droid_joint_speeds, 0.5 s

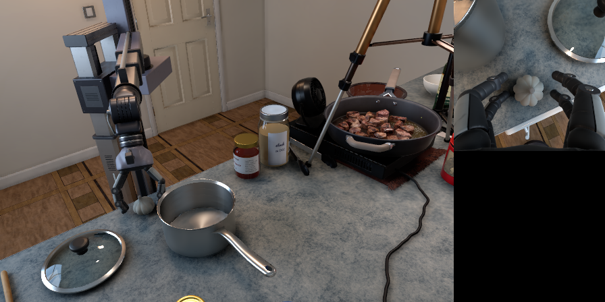R joints 67 154 193 0 -61 90, 412 -874 938, 18 -45 -87, -92 -38 0, 72, tips 18 -43 147, 18 45 147, -18 45 147, -18 -45 147. Torso joints 823. Camera 778 -1498 1475, -18 85 -50, 98 16 -7

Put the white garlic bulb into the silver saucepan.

[0.00, 0.003, 0.003, 0.00, -0.03, 0.00, 0.61, 0.000, 0.008, 0.000, 0.000, -0.019, -0.002, 0.000, -0.019, -0.002, 0.000, 0.019, -0.002, -0.004]
